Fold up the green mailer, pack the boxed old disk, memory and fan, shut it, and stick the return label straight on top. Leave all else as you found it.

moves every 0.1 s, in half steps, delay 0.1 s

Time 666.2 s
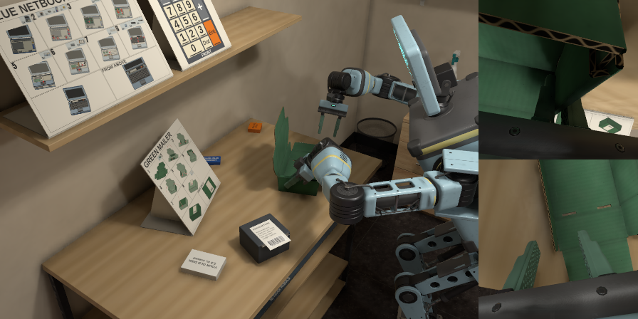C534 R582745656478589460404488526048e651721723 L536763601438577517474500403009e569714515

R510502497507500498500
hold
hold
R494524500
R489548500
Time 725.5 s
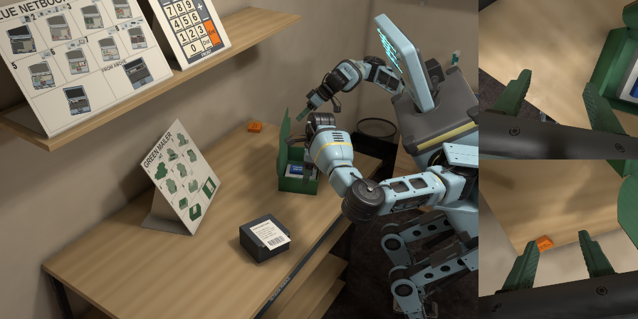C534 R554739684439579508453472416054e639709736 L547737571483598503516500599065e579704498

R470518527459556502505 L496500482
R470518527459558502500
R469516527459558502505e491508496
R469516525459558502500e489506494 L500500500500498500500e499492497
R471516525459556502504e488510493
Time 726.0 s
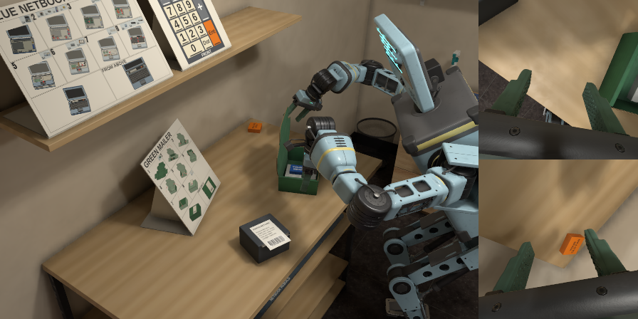C534 R546744691443582508421448469064e636712735 L547737568483598503515500599065e580703496

R471516525460558500500e486510492
R471518525461558500505
R469516525461558502500 L500500500
R470516527463558503505
R471516525463560501500
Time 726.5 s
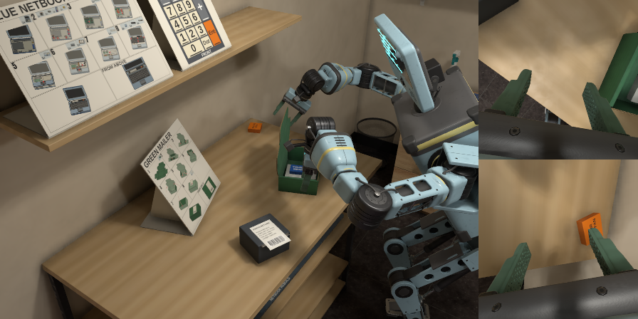C534 R538748698447584508422447534078e632716733 L547737568483598503515500599065e580703496

R469516525463560501504
R469518527463560501500
R470516527463560503503
R471516525465560502500e485504490
R471514525465562502500e480504486
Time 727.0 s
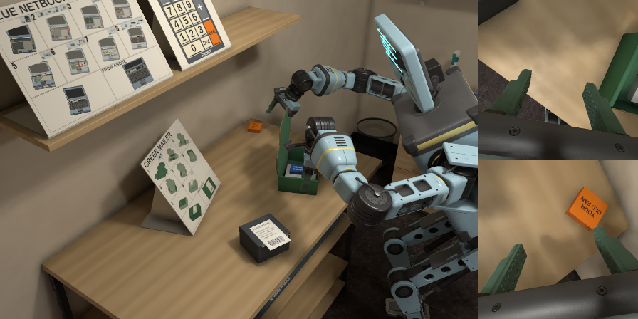C534 R530753705451587508458468585085e627719729 L547737568483598503515500599065e580703496

R469514527467562503500e478510483
R471518525467560503500e478512483
R471518525467562503500e477510483
R472514524469558503500
R482508514480536501500
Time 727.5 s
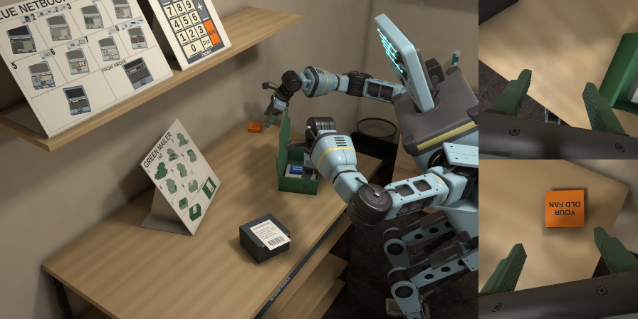C534 R521757712454588509514498599085e621722725 L547737568483598503515500599065e580703496

hold
hold
hold
hold
hold
R466522511500504500500
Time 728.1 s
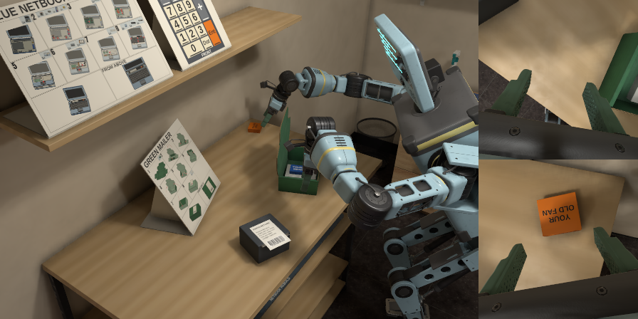C534 R521758713454588509519500598085e620722724 L547737568483598503515500599065e580703496

R437544521500506500500
R442554517
R464546510
R483526504
hold
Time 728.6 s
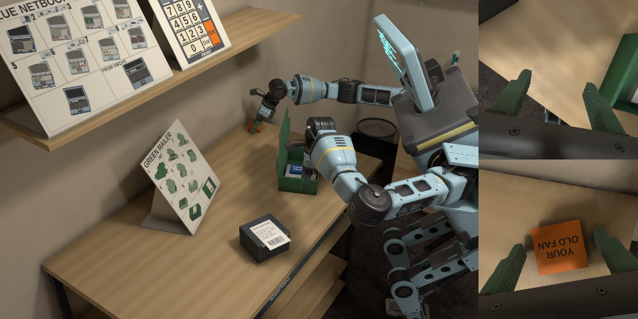C534 R509769716455589510521500598085e611725714 L547737568483598503515500599065e580703496

R500502500
R502502501500500500460
R500500500500500500460
R500500500500500500460
R500500500500500500460
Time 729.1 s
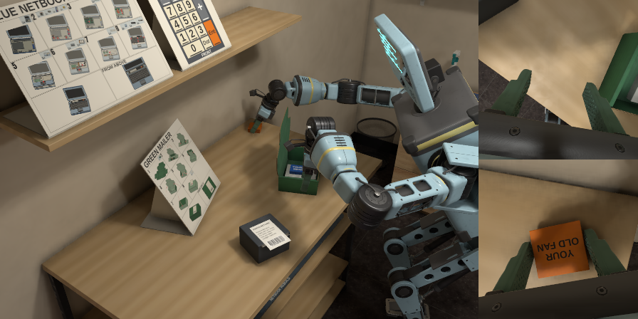C534 R509769716455589510521500598057e611725715 L547737568483598503515500599065e580703496

R500500500500500500490
R500500500500500500490
R500500500500500500490
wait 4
R500466500
R506436496
R530442473497498501500
R556470446496496500500e544498542
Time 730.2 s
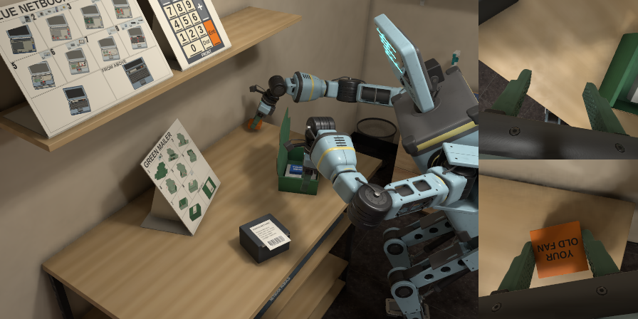C534 R510760715454588510521500598056e613722717 L547737568483598503515500599065e580703496

R576480435496494500500e554498550
R587478428494494500500
R594474426494494500500
R594472426494494500500
R597474425494494498500
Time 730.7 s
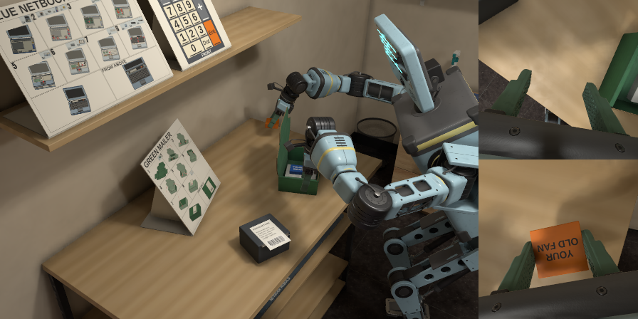C534 R532753697452588503516505599056e627722729 L547737568483598503515500599065e580703496

R594474426495496496500
R590474420495496496500e515484510
R582474413
R566478403499500497500
R545484391501502496500
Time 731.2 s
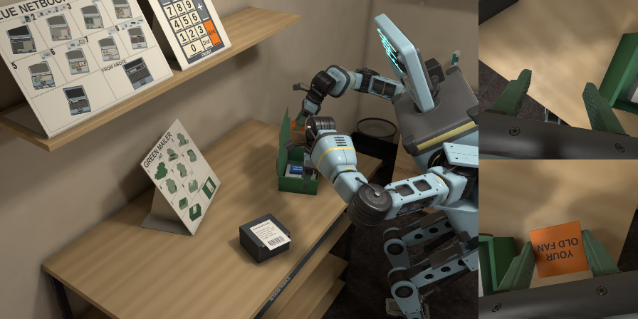C534 R556746676454589499514508599056e629720730 L547737568483598503515500599065e580703496

R520488384503504497500
R503492379505506498500
R492494379505506498500e405470411
R485494381506506500500e416442406
R482494382506508502500e425438397
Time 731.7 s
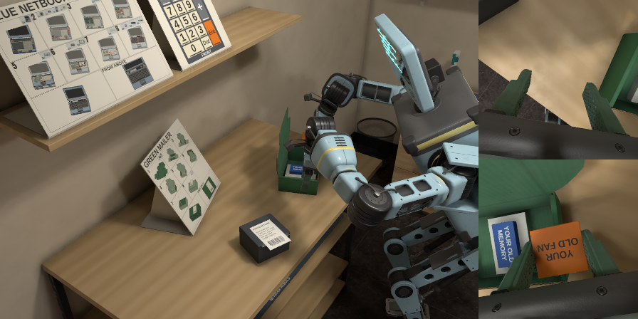C534 R559743644456590505519504598056e605713709 L547737568483598503515500599065e580703496

R480496382506506502500e436436391
R485496409506504502500e457452411
R495498457e482480461
R499500491
hold
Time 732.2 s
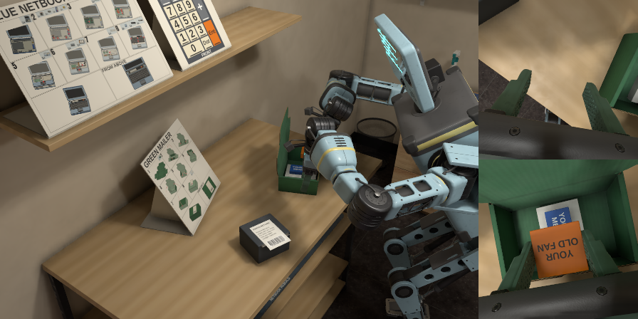C534 R556742622455588511523499597056e596704691 L547737568483598503515500599065e580703496

hold
hold
R478516507500502500500
R459536512
R466552511
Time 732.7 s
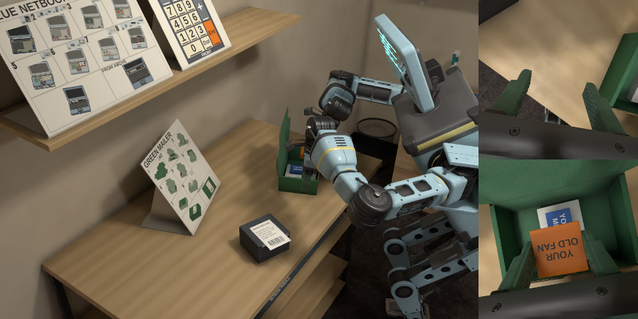C534 R553745623455589511524500597056e596706692 L547737568483598503515500599065e580703496

R483556504
R496552500499500502500
R500540500499500502522e502516505
R500522500
hold
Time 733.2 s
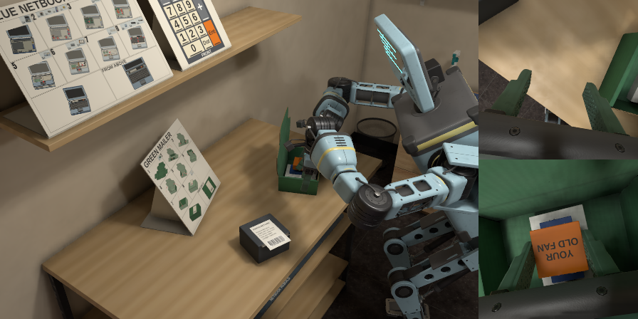C534 R549757624454588511524500597068e596712692 L547737568483598503515500599065e580703496

hold
hold
hold
R507476498 L489496511508528496500
R511452498 L481492521518558492497
R512442496 L478490524522568493500
